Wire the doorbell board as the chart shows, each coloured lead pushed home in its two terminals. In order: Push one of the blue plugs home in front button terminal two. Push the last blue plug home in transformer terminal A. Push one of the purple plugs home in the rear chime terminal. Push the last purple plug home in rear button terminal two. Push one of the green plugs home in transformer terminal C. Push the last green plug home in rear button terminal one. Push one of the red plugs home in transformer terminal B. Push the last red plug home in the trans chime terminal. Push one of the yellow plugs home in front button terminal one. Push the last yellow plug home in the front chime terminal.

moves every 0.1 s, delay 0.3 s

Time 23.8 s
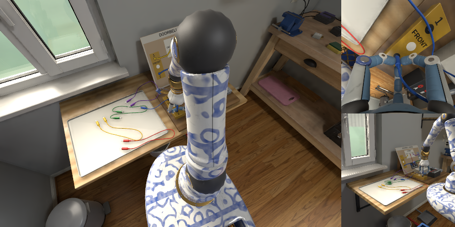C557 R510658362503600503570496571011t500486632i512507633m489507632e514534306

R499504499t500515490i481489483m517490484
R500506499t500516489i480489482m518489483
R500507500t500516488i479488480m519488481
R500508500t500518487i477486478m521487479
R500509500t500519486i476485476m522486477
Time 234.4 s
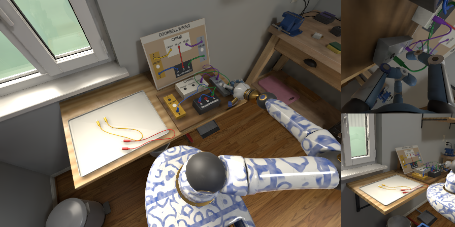C557 R585656400468550580483413547040t500528601i524514643m476514643e610601273

hold
R501498496t500477521i507504494m493504494
R502496493t500453530i502502487m498501487
R503494492498500499500i500500487m500500487
R503492494494500498500i495497492m505497492
R502493497487500495500t500485502i492495497m508496497e489452517
R500495500479500492500t500492500i490494499m510495499e479435536
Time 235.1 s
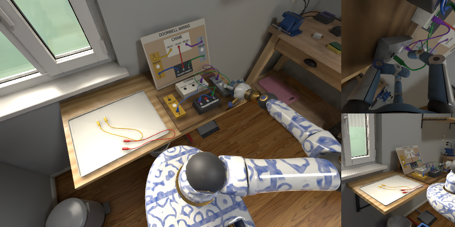C557 R586655398468550580483413547029t500498627i528516638m472516638e610599271

R499499504468499487500t500501500i495498500m505497500
R499500508459499483500t500504500i496498500m504497500
R498501513457500481500i497498500m503498500
R497503515460500482500t500499500i497498499m503498499
R497504511470500486500t500504497i491495495m509495495e470511564
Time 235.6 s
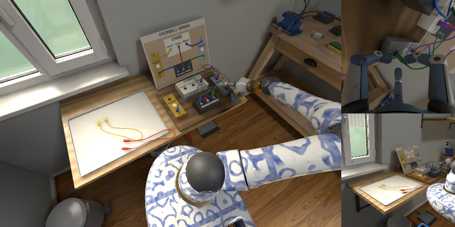C557 R586653398477581554471441575027t500479632i519511632m481511633e596568294

R498505506481500491500t500500499i498499499m502499499e485517540
R500504502491500495500t500504498i495497497m505497497e494512519
R500502501497500498500t500499502i503502503m497502503
Ri503502503
Ri504503504
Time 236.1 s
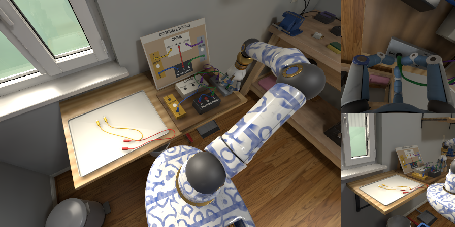C557 R585655402498600504464495593016t500482631i513507630m487507630e582570322

Ri502502502
Ri500501500m499501500
Ri500500499
hold
Rt500503500i497498499m503498500
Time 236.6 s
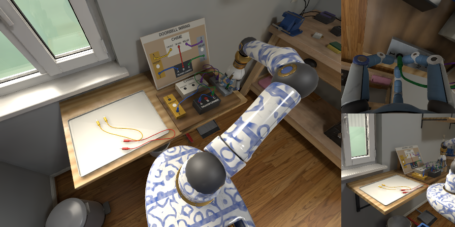C557 R585656402499600503464497593021t500482633i516510633m484509633e582570322

R499499501t500505500i495497500m504497500
R498498501t500505500m504497500
R497499501t500504500i498499500m505497500
R498499501t500504500i501501499m505498500
Rt500504500m505498500
Rt500502498i494496496m504498496
R499501499t500508493i485491490m512492488
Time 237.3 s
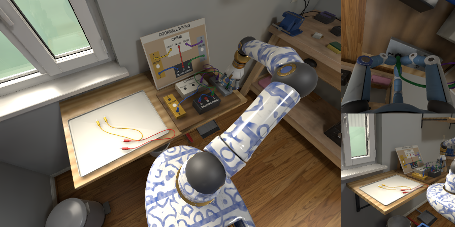C557 R584655402499600503464497593010t500488633i513507633m490506633e582570323

R499502499t500514488i478487482m519488480
R500504499t500513490i482490486m517490484
R500506500
R500508500t500515488i481489484m519489482
R500509500t500517487i479487481m521487480
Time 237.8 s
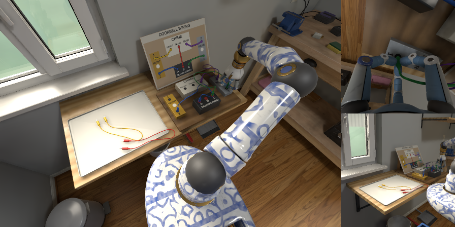C557 R584656402499600503464496593007t500489632i511506631m491505631e582570323

R499509500t500518485i477486478m523486476
R499508500
hold
hold
R500500501
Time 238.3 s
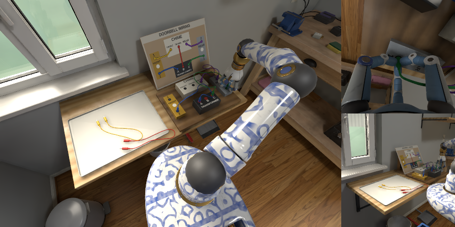C557 R584657402499600504464496593007t500489631i511506631m491505631e582571323

hold
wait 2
R499502500t500511492i484491488m515491487
R499504500t500502498i497498498m503498498
R499506500t500499500i501500500m499500500
R499506500t500498500i501501500m499501500
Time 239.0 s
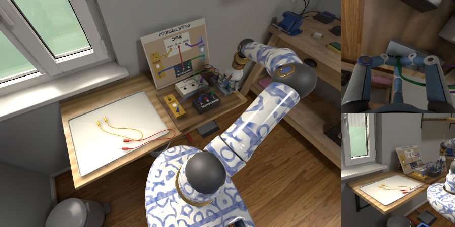C557 R584657402499600503464497593007t500489632i511506631m491505632e582571323

Rt500498501i502501501m498501501
Rt500497500i502501500m498501500
Rt500494500i505503500m494504500
Rt500495500i504502501m493505500
Rt500497501m496503501
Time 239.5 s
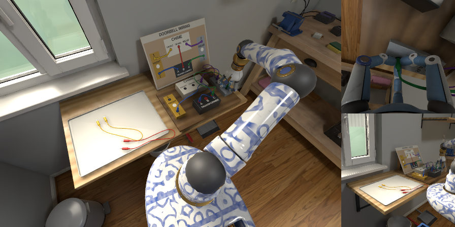C557 R584659402499600503464497593011t500486632i512507631m489505632e582571323

hold
hold
R500498500
R500497500
R500496500
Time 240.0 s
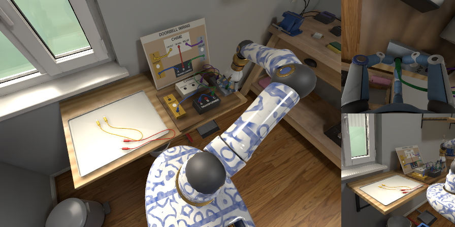C557 R584659402499600503464497593022t500481633i516509632m483509633e582571323

R500494500
R500488500
R500481500
R501474500
R500470500
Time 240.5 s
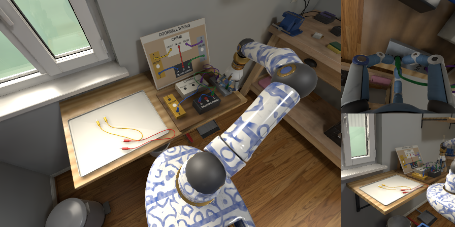C557 R583656402499600503464496593022t500481633i516509632m483509633e582570322

R499468498503500498500
R499466496507500496500
R497464493510500495500
R496464492512500494500
R496464491514500493500e482463465
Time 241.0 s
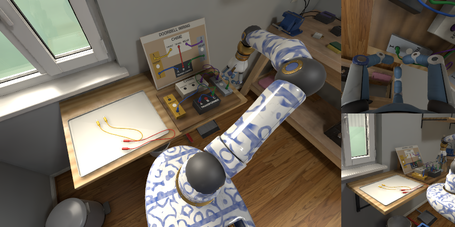C557 R583639401502600509464493593022t500481633i517509632m483509633e579561316

R497468492512501494500
R497478494508501496500
R499489497505500498500
R500495499
hold
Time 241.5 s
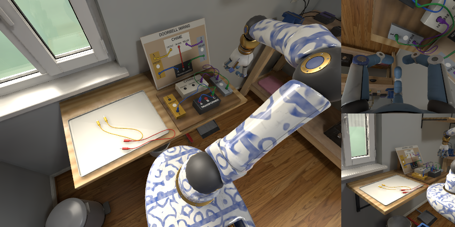C557 R582622398513595529463477590022t500481633i517509632m483509633e572545301

hold
hold
B493498500
B479495500
B465492500
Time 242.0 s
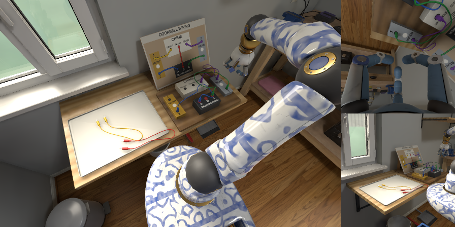C557 R581621397514594531462476589022t500481633i517509632m483509633e571544299

B457490501
B459491501
B469493501
B484496500
hold
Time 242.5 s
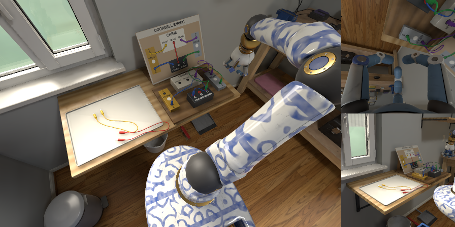C557 R581621397514594531462476589022t500481633i517509632m483509633e570544299

R499501502
hold
hold
hold
hold
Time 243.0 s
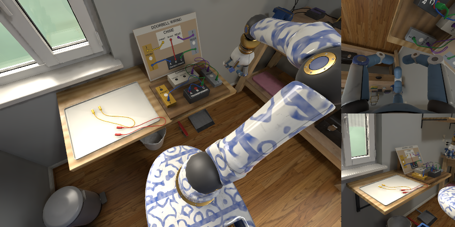C557 R582621397514594531462476589022t500481633i517509632m483509633e571544299

hold
R497496500501501501500
R492489500503503503500
R485480499504504505500
R478473498506506506500e491490485
R470466497507508508500e488488481
R462462495508509511500e483485478
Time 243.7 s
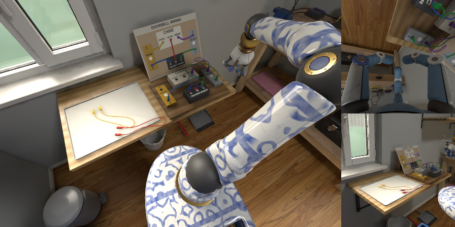C557 R579618397512594533465472590022t500481633i517509632m483509633e569542297

R453459494508510513500e478484477
R443462492507510514500e473484478
R431467491506510515500e469484479
R420476489503510517500e465485482
R411489486500510520500e463488487
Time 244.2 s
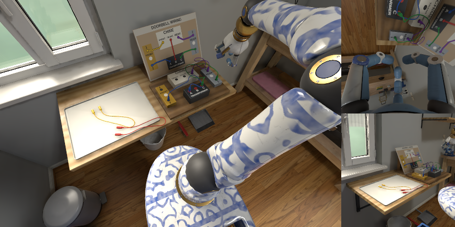C557 R558599395501589545486456589022t500481633i517509632m483509633e558534285

R401502483497510523500e462491492
R397515479493511524500e463493497
R398527474489513525500e464495501
R405538469485515525500e465498505
R414546464481517523500e466500509
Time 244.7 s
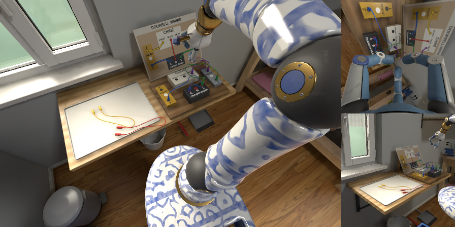C557 R510593388480586548520456588022t500481633i517509632m483509633e537528279

R425552461478520521500e468502512
R437555458476522519500e470503515
R449556457474524516500e474504517
R460553457474525512500e478505519
R470550457475525510500e482506520
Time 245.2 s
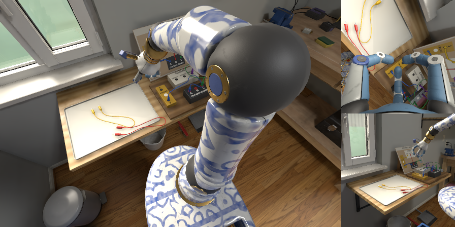C557 R463617370458586530559500581022t500481633i517509632m483509633e519528284

R478545458476524508500e485507519
R485539461477523505500e488507518
R490533465480520503500e492507517
R495526470483517501500e494505515
R497520475486514501500e496504512
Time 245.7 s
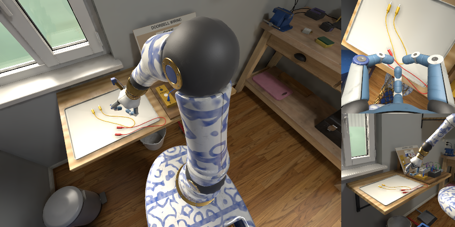C557 R445645347451587511583542536022t500481633i517509632m483509633e509531294

R498514482490510500500e497503509
R500509488493506500500e499502506
R500503495497503500500
hold
hold
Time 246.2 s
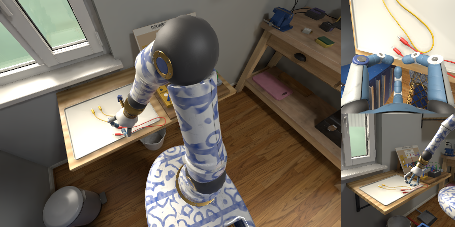C557 R443656333452588502588548501022t500481633i517509632m483509633e507534300

hold
Rt500511506
Rt500515502
Rt500521491
Rt500524484
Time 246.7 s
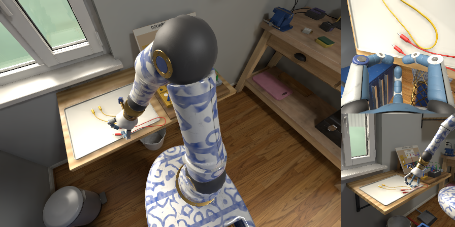C557 R443657332452588501588548498021t500483634i517509632m483509633e507534300

Rt500522482
Rt500519480
Rt500517480
hold
hold
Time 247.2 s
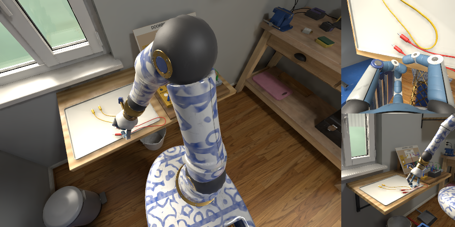C557 R443657332452588501588548498021t500517616i517509632m483509633e507534300

R495505500499502498500
R490512499498504496500
R484519499496505493500
R481523499496507491500
R483523499497506493500
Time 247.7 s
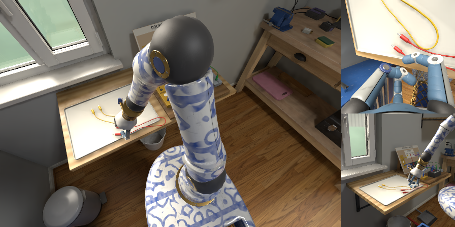C557 R441659332454589501589546495028t500528602i517509632m483509633e503535302

R488519500499503496500
R494512501
R498507500t500500499
hold
R500501500
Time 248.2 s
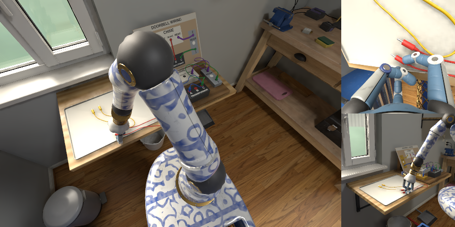C557 R434670331464593500592536487028t500528602i517509632m483509633e490542305

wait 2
Rt500500501
hold
Rt500500501
hold
R499501500500500500500
R499501501498497500500t500500499
R500501501497494501500
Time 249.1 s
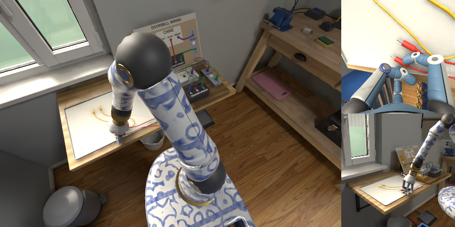C557 R434671331464593500592536487027t500528602i517509632m484508631e490542305

R501501502496493501500
R501500502496493500500
hold
Rt500500501
hold
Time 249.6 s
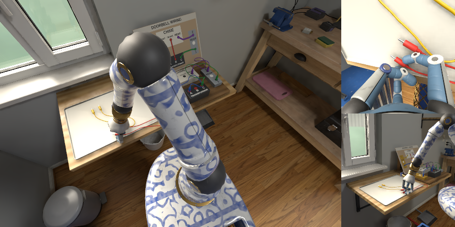C557 R434671332464593492593536492028t500528601i517509632m484507632e489543307

hold
hold
Ri491495502m509496502
Rt500500499
Ri491495501m509496502
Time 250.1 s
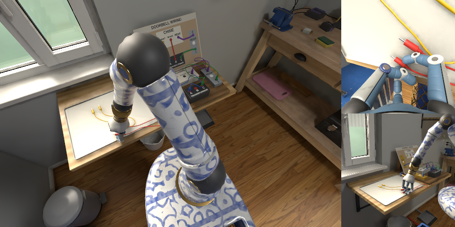C557 R434671332464593490593535494028t500528602i517509632m484508632e489544308

Ri489494497m510497501
Ri487495495m512498500
Ri486497494m513500497
Rt500500501
hold
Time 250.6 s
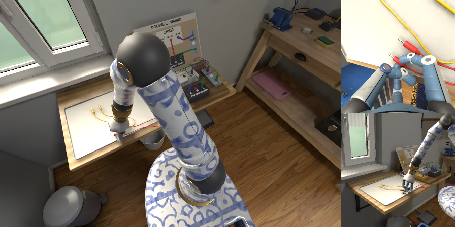C557 R434671332464593490593535494018t500529601i511503637m490503638e489543308

hold
Ri493499496m506500498
Rt500500499i499500500m501500500
Rt500499500i501501500m499501500
Rt500498501i502501500m499502500
Rt500497501i502502500m498502500
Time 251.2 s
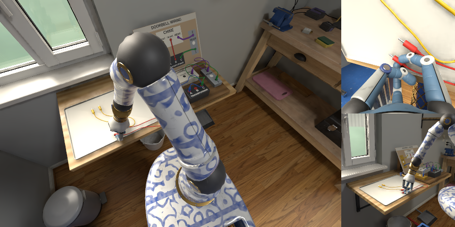C557 R434670332464593490593535494018t500528602i511503638m490502638e489543308

Rt500495504i502502500m498502500
Rt500480518i504505497m497505497
Rt500471523i507508496m493508495
Rt500464521i512511494m489512494
Rt500475513i508506498m489511496
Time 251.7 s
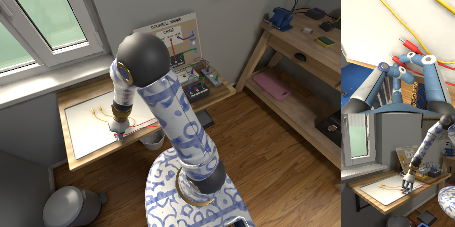C557 R434671332464593490593535494016t500521608i514505636m488503637e489543308

Rt500481507i504502500m491509497
Rt500489504i500500501
Rm496504501
Ri500500501m497502502
Rt500498500m498501503
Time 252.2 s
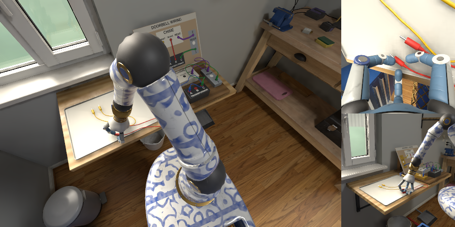C557 R434671332464593490593535494031t500481632i522513632m478515629e489544308

R500499500t500499500i500500502m499500504
R500496500m500499504
R500492499i500500501m501498503
R500492499i500499499m501497502
Ri498499499m503497500
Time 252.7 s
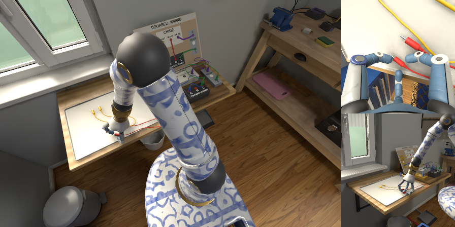C557 R434670332464593490593535494035t500477633i522513633m477515632e489543307

R500499501i498499499
hold
hold
R500497500t500504500i496498500m504498500
R500493500t500504498i494496497m507496496
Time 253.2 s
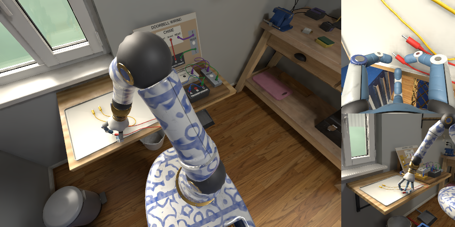C557 R434668332464593490593535494031t500477633i520512633m479512633e490542306

R500487500t500501500i499499500m502499500
R500482500t500502499i496498498m504498498
R501479500t500507496i490494494m510494494
R502479500500500501500t500500499i499499500m501499500
R504484499503501502500t500498502i503502503m497502503
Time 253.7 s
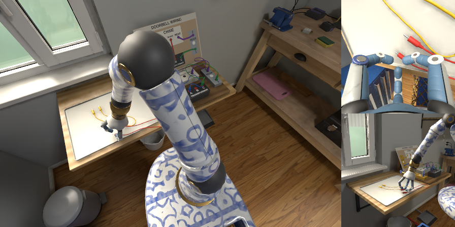C557 R434663332464593490593536494022t500480632i516509632m484509632e492540303

R508491499506502503500m494504504
R512498498507502504500t500499502
R514503499507502504500
R512504499504502503500
R507503499502501501500
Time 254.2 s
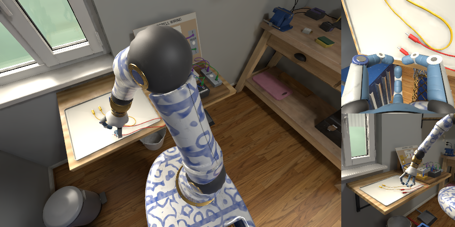C557 R437656332460591498591540495022t500481633i516509633m484509632e499535297

R503502500
hold
hold
hold
hold
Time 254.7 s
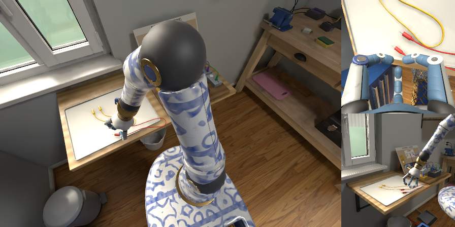C557 R440657331458591502590542495022t500481633i516510633m484510633e502534297

Rt500511506
Rt500515502
Rt500521492
Rt500524484
Rt500522483
Rt500520480
Rt500517480
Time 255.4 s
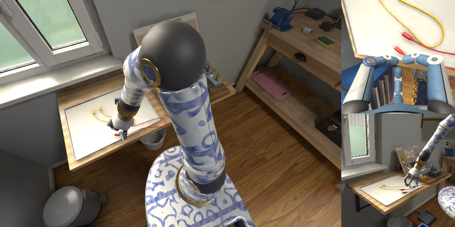C557 R440657331458591502590542495010t500499631i516510633m484510633e502534297

Rt500511485
hold
hold
R496505500498500500500
R492511500496500500500
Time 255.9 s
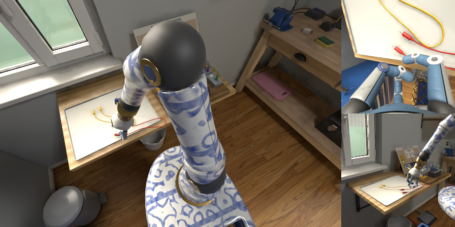C557 R440657331458591502590542495028t500527604i516510633m484510633e502534297

R488519501494500500500
R485523501493500501500
R487521501495500501500
R492517501
R496511500499500500500t500500499
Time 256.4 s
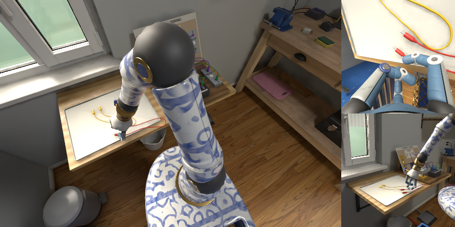C557 R436664331458591496590542492028t500528602i516510633m484510633e496539306

R498506500
Rt500500499
hold
R500501500t500500501
hold
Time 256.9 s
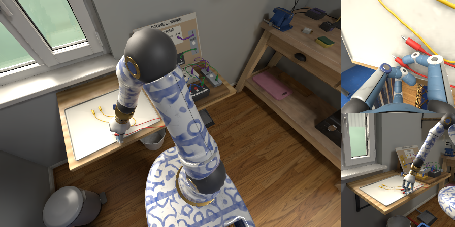C557 R433671331457590492590542491028t500528601i516510633m484509632e492543311

hold
R500500500499500498500
R500501500497500495500
R500501500
Rt500500499
hold
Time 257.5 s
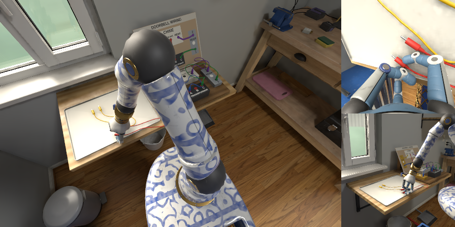C557 R433671331460591491592539490028t500528602i516509633m484509632e490543309

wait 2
Ri491495502m508495502
Rt500500501
Ri493496501
Ri497500501m503500501
R500500500i498502501
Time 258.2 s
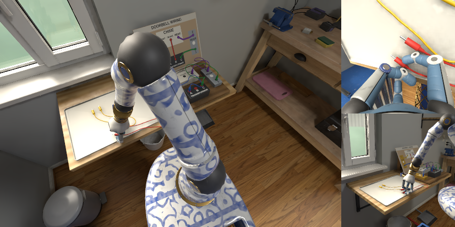C557 R433671331462592490592537490023t500528601i513507634m487508634e489544309

Rm503502500
Rt500500499
hold
R500501500500500499500
hold
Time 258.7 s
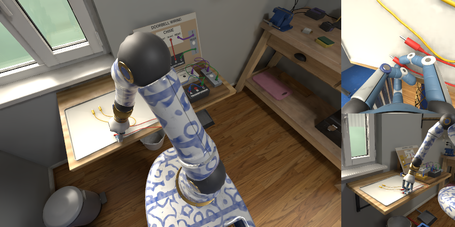C557 R433671331461592490592538490020t500528602i511505636m488506636e490543308

R500501500500500500500
hold
hold
R500498500
R500496500
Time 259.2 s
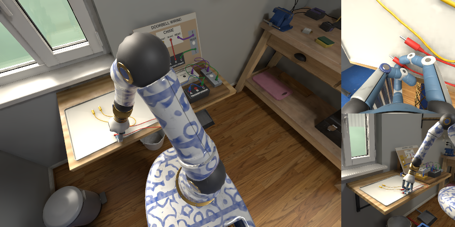C557 R433671331462592490592537490020t500528601i511505636m488506636e489543308

R500494500
R500493500
R500495500t500500499
hold
hold
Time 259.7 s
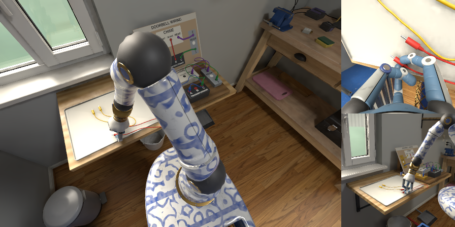C557 R433668331462592490592537490021t500528601i511507637m488507637e490542306

Rt500500501
Ri491495501m508494501
Rt500500502i488493494m511493497
hold
Ri489497492m511497494
Rm511500495
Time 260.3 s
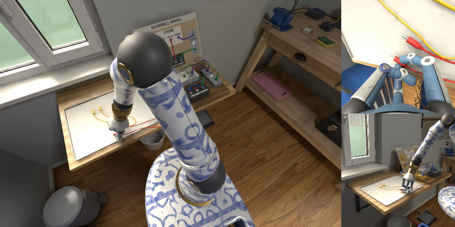C557 R433668331462592490592537490018t500528601i510504640m489504640e490542306

Rt500500499
Rt500500498
hold
hold
hold
